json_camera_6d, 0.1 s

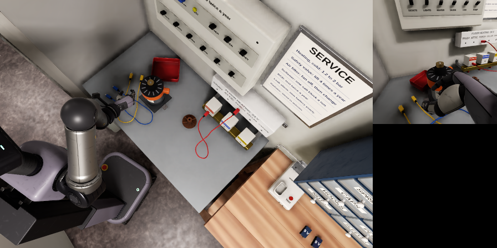R -264 -143 1078, -13 -59 79, 99 -16 5, 17, tips 13 18 105, 13 60 105, 5 36 62, -8 34 55. Base. Camera 1154, 1 -27 -96
{"arm": {"position": [-0.264, -0.143, 1.078], "rotation": [-0.102, -0.788, -0.608, 0.986, -0.163, 0.046], "gripper": 0.017, "thumb": [0.013, 0.018, 0.105], "index": [0.013, 0.060, 0.105], "middle": [0.005, 0.036, 0.062], "ring": [-0.008, 0.034, 0.055]}, "base": [0.000, 0.000, 0.000]}

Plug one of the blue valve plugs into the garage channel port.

{"arm": {"position": [-0.292, -0.154, 1.122], "rotation": [-0.234, -0.761, -0.605, 0.922, -0.371, 0.109], "gripper": 0.018, "thumb": [0.013, 0.018, 0.105], "index": [0.013, 0.060, 0.105], "middle": [0.005, 0.037, 0.062], "ring": [-0.008, 0.034, 0.056]}, "base": [0.000, 0.000, 0.000]}
